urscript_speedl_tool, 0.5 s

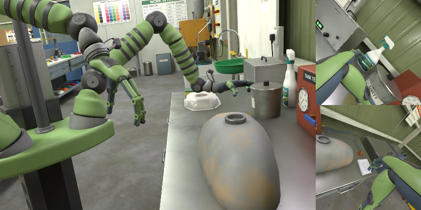R -114 209 676, 0 100 0, 65 0 -76, 118, tips 15 -28 141, 23 110 144, 6 110 144. L 393 347 1273, 61 21 -76, -78 0 -62, 118, tips 15 51 124, 23 -134 127, 6 -134 127. Camera 1331, -3 28 96, 99 11 0

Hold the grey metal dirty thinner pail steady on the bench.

speedl(in_tool([0.000, 0.000, 0.000, 0.00, 0.00, 0.00]), a=5) # right
rq_move(0) # right
set_thumb([0.000, 0.000, 0.000]) # right
set_index([0.000, 0.000, 0.000]) # right
set_middle([0.000, 0.000, 0.000]) # right
speedl(in_tool([-0.013, -0.001, 0.105, 0.00, 0.00, 0.00]), a=5) # left
rq_move(0) # left
set_thumb([0.000, -0.007, 0.005]) # left
set_index([0.000, 0.007, 0.003]) # left
set_middle([0.000, 0.002, 0.000]) # left
